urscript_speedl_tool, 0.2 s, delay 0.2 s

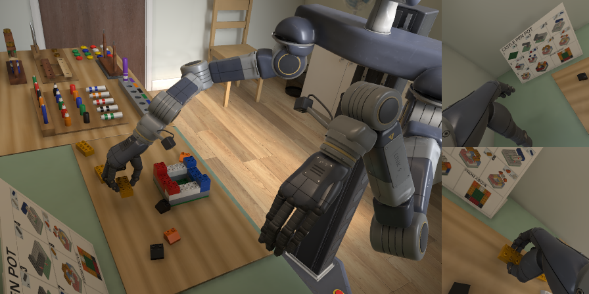R -184 638 732, 0 100 0, -88 0 -47, 26, tips 15 28 124, 23 69 125, 6 69 125, -10 40 63, -21 39 57. L 170 431 431, 0 100 0, 74 0 67, 96, tips 15 12 123, 21 -106 124, 4 -106 125, -13 -107 122, -28 -104 102. Base. Camera 718, 7 55 83, 99 -12 0

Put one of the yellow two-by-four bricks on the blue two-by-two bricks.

speedl(in_tool([-0.004, -0.232, -0.049, -0.01, 0.00, -0.02]), a=5) # right
rq_move(227) # right
set_thumb([0.000, 0.000, 0.000]) # right
set_index([0.000, 0.000, 0.000]) # right
set_middle([0.000, 0.000, 0.000]) # right
set_ring([0.000, 0.000, -0.005]) # right
set_little([0.000, 0.000, -0.007]) # right
speedl(in_tool([-0.001, 0.002, -0.001, 0.00, 0.00, 0.00]), a=5) # left
rq_move(0) # left
set_thumb([0.000, 0.000, 0.000]) # left
set_index([0.000, 0.000, 0.000]) # left
set_middle([0.000, 0.000, 0.000]) # left
set_ring([0.000, 0.000, 0.000]) # left
set_little([0.000, 0.000, 0.000]) # left
set_base([0.000, 0.000, 0.00])
